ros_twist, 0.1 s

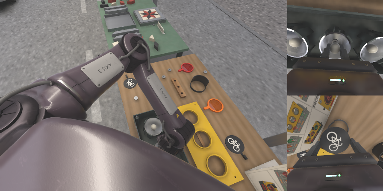R 201 -480 139, 0 0 -100, -99 16 0, 99. L 242 -11 72, 0 0 -100, -70 -71 0, 30. Base. Camera 115 29 745, 47 25 -85, 47 -88 0

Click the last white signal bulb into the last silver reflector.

right_twist: {linear: {x: 0.000, y: 0.000, z: 0.000}, angular: {x: 0.00, y: 0.00, z: 0.00}}
right_gripper: {position: 0.093}
left_twist: {linear: {x: -0.001, y: 0.003, z: -0.023}, angular: {x: 0.00, y: 0.00, z: 0.00}}
left_gripper: {position: 0.023}
cmd_vel: {linear: {x: 0.000, y: 0.000}, angular: {z: 0.00}}
